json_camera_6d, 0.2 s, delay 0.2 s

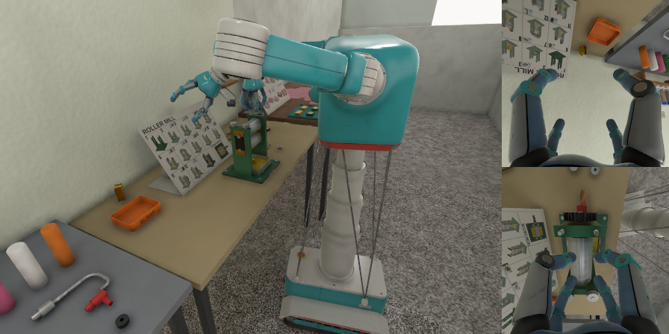R 12 -247 1120, 5 86 50, 30 47 -83, 41, tips 0 -27 123, 27 0 123, 0 27 123, -27 0 123. L -196 -196 853, -73 55 40, 41 82 -39, 103, tips 0 59 123, 59 0 123, 0 -58 124, -59 0 123. Base. Camera 619, -6 -87 -49
{"right": {"position": [0.012, -0.247, 1.120], "rotation": [0.953, -0.189, 0.237, 0.300, 0.465, -0.833], "gripper": 0.041, "thumb": [0.000, -0.027, 0.123], "index": [0.027, 0.000, 0.123], "middle": [0.000, 0.027, 0.123], "ring": [-0.027, 0.000, 0.123]}, "left": {"position": [-0.196, -0.196, 0.853], "rotation": [0.546, 0.121, 0.829, 0.412, 0.823, -0.391], "gripper": 0.103, "thumb": [0.000, 0.059, 0.123], "index": [0.059, 0.000, 0.123], "middle": [0.000, -0.058, 0.124], "ring": [-0.059, 0.000, 0.123]}, "base": [0.000, 0.000, 0.000]}

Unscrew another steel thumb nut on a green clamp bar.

{"right": {"position": [-0.015, -0.204, 1.046], "rotation": [0.997, -0.072, 0.031, 0.062, 0.493, -0.868], "gripper": 0.041, "thumb": [0.000, -0.027, 0.123], "index": [0.027, 0.000, 0.123], "middle": [0.000, 0.027, 0.123], "ring": [-0.027, 0.000, 0.123]}, "left": {"position": [-0.196, -0.196, 0.853], "rotation": [0.546, 0.121, 0.829, 0.411, 0.823, -0.391], "gripper": 0.104, "thumb": [0.000, 0.059, 0.123], "index": [0.059, 0.000, 0.124], "middle": [0.000, -0.058, 0.124], "ring": [-0.059, 0.000, 0.124]}, "base": [0.000, 0.000, 0.000]}
